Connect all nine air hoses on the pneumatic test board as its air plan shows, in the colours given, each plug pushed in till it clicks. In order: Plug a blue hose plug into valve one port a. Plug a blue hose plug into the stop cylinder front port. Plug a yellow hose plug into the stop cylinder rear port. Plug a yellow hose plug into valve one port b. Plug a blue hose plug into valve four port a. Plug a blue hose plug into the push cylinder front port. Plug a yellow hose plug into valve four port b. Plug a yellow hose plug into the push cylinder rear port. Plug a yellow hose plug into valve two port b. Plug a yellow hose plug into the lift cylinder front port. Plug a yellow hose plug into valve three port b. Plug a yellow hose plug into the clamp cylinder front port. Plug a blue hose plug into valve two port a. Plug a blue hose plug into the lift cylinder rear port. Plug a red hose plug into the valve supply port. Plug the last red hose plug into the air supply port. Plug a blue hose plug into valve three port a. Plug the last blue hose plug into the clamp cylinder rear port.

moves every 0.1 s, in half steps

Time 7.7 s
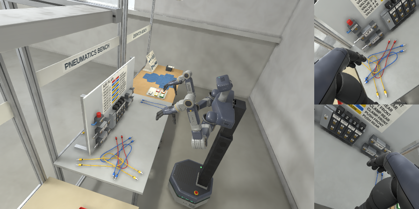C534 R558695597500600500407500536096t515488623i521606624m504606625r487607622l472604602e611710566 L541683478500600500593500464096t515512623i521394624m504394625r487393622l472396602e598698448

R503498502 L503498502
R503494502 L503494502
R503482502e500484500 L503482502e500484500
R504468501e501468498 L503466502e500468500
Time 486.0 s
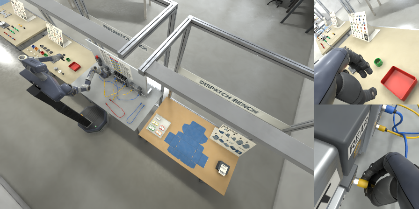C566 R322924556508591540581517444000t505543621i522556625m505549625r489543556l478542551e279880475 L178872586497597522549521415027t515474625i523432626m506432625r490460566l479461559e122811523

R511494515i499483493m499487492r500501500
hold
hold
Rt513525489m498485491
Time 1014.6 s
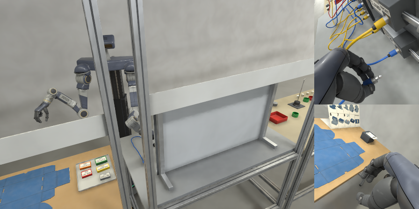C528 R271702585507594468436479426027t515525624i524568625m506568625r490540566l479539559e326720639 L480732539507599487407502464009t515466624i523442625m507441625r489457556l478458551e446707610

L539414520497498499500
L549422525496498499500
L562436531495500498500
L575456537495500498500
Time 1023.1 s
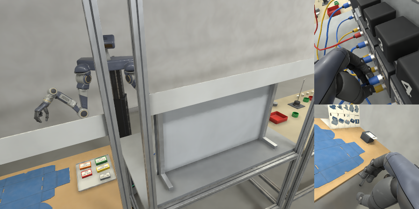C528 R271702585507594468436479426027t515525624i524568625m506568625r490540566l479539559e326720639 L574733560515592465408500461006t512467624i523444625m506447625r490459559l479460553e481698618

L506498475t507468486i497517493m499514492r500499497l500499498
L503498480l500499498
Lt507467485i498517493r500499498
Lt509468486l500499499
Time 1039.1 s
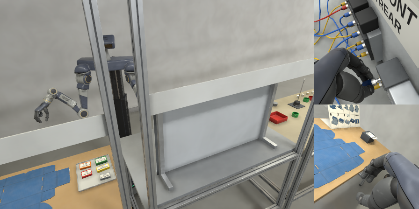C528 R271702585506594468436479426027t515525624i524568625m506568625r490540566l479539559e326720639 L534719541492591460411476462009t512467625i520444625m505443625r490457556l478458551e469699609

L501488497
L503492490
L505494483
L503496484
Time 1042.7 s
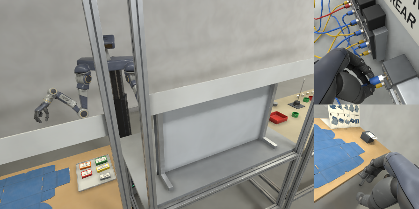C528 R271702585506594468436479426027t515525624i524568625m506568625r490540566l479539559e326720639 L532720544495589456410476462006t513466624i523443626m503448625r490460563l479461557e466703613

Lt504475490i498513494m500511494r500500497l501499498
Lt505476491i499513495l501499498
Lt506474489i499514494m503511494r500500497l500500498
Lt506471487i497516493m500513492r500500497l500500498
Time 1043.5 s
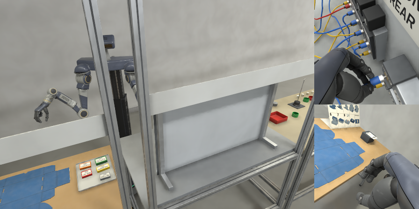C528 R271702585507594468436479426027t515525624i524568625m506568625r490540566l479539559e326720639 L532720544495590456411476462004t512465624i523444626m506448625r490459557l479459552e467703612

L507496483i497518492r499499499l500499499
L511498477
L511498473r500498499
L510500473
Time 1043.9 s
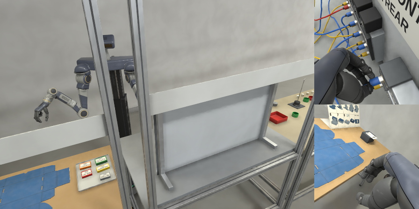C528 R271702585507594467436479426027t515525624i524568625m506568625r490540566l479539559e326720639 L533720542494590457411476462003t511465624i524445625m504448625r490458556l478458551e468700610

L505500479
hold
hold
L501502491
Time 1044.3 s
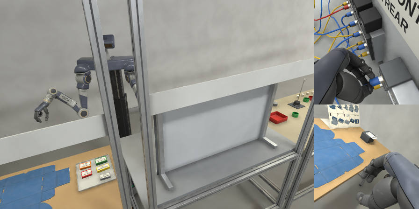C528 R271702586507594467436479426027t515525624i524568625m506568625r490540566l479539559e326720639 L533719542494590457411476462003t511465624i524445626m504448625r490457556l478458551e468700610

L496502501
L494502506
L493502509
hold
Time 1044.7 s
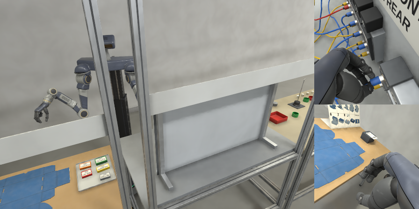C528 R271702584506594468436479426027t515525624i524568625m506568625r490540566l479539559e326720639 L533720543495589456411476462003t511465624i525445626m504448625r490457556l478458551e467702611

L494500506
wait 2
Lt507469487i495517493m501515492r499500500
Lt506477492i497510496m501508495r499501502l500501501
Lt504495498i500496499m501495498r500501504l501502505
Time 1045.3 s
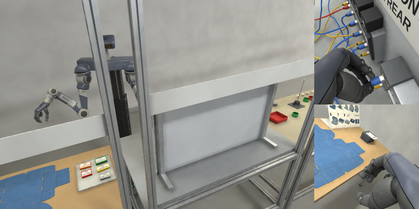C528 R271702585506594468436479426027t515525624i524568625m506568625r490540566l479539559e326720639 L533720543495589455411476462004t512465624i524445626m505448625r490457556l478458551e467702612

Lt503509501i501489500m501486500r500503507
Lt503511501i500490499m501485500r500502508l501502506
Lt502512501i499490500m501487501l500501504
Lt500505500i499496500m501495500r500500502l500500503
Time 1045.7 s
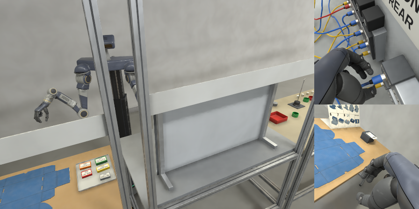C528 R271702585507594468436479426027t515525624i524568625m506568625r490540566l479539559e326720639 L532720544495589456411476462026t515474625i525434625m506433625r490460565l479461558e467703612

Lr500500501
L499494504t500499500m500501500r500500501
L498476518t500499500
L497456533
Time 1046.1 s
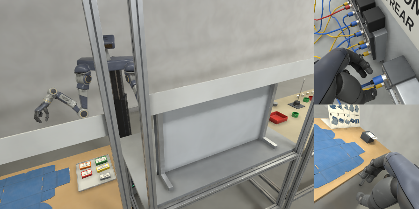C528 R271702585506594468436479426027t515525624i524568625m506568625r490540566l479539559e326720639 L532718545495590456411476462028t515475625i524432625m506432625r490460566l479461559e467703612

L495436544501504497500
L489422553506512492500
L483424555510518486500
L479434554513524483500
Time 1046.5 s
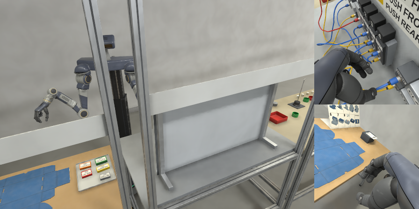C528 R271702585506594468436479426027t515525624i524568625m506568625r490540566l479539559e326720639 L530703555497591459407483469028t515474625i524432625m506432625r490460566l479461559e468703613

L481452547513528483500e512512521
L485472541511528483500
L490486538512530485500
L491490535512530485500
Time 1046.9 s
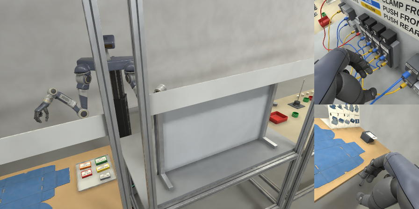C528 R271702585507594468436479426027t515525624i524568625m506568625r490540566l479539559e326720639 L527696565501595468401497489028t515474625i524432625m506432625r490460566l479461559e469707619

L489494536509530484500
L489494536507530485500
L489494536507530483500
L489494536507528483500
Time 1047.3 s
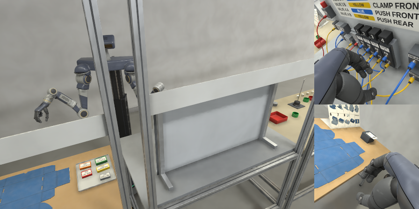C528 R271702585506594468436479426027t515525624i524568625m506568625r490540566l479539559e326720639 L525695572507596473401510512028t515474625i524432625m506432625r490460566l479461559e468712626

L491494535505528483500
L491494535503528484500
L491494535502526482500
L489494536502526482500
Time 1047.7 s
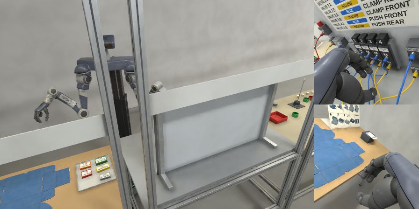C528 R271702585506594468436479426027t515525624i524568625m506568625r490540566l479539559e326720639 L523693580514596474408522532028t515474625i524432625m506432625r490460566l479461559e465716634

L489494536500526483500
L491496535500526483500
L491496535498526484500
L490496538498526484500
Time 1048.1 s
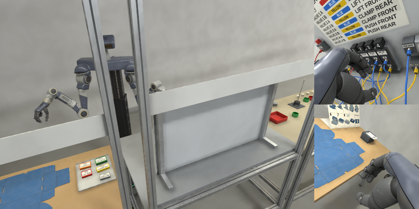C528 R271702585507594468436479426027t515525624i524568625m506568625r490540566l479539559e326720639 L521692587521593471420534550028t515474625i524432625m506432625r490460566l479461559e461720642

L490496538497524484500
L491496533497522486500
L495496521497514492500
hold
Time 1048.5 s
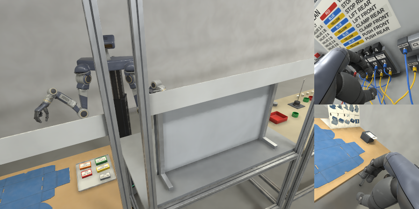C528 R271702585507594468436479426027t515525624i524568625m506568625r490540566l479539559e326720639 L520692593525590466432542560028t515474625i524432625m506432625r490460566l479461559e456722647

hold
L500500500500500500500
hold
hold
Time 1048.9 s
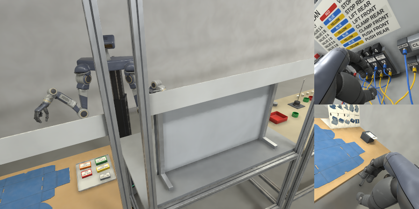C528 R271702585507594468436479426027t515525624i524568625m506568625r490540566l479539559e326720639 L520692593525590465433542561028t515474625i524432625m506432625r490460566l479461559e456722647

hold
hold
hold
hold
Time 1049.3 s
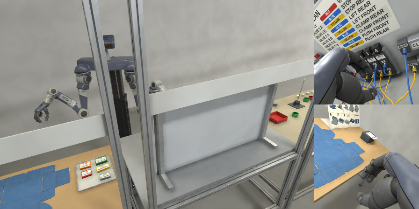C528 R271702585506594468436479426027t515525624i524568625m506568625r490540566l479539559e326720639 L520692593525590465433542561028t515474625i524432625m506432625r490460566l479461559e456722647

hold
hold
hold
hold
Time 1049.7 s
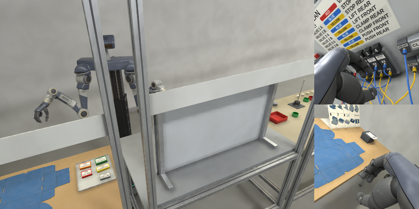C528 R271702585506594468436479426027t515525624i524568625m506568625r490540566l479539559e326720639 L520692593525590465432542561028t515474625i524432625m506432625r490460566l479461559e456722647

done
